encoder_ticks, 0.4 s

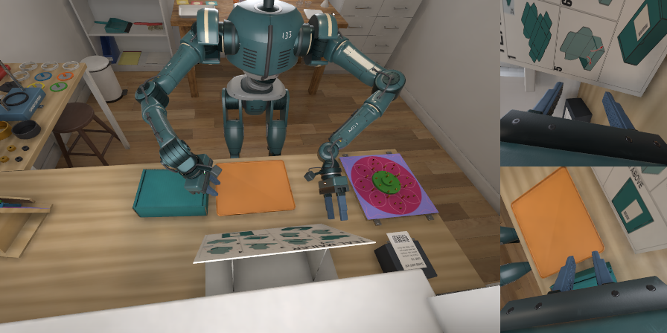R joints 67 36 -59 70 90 -89 -50, 560 -194 136, -4 42 -91, 98 -18 -12, 30. L joints 88 34 -117 89 11 -52 17, 671 192 125, 90 5 -44, -44 -4 -90, 70. Torso joints 363. Base. Camera 943 -145 774, -59 9 -80, 7 100 6
2814,2463,1375,2843,3074,1035,1479,30,3049,2433,716,3055,2172,1459,2246,70,363,0,0,2048

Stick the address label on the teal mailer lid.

2814,2463,1375,2842,3074,1035,1478,30,3049,2432,716,3054,2173,1459,2246,70,363,-4,66,2048
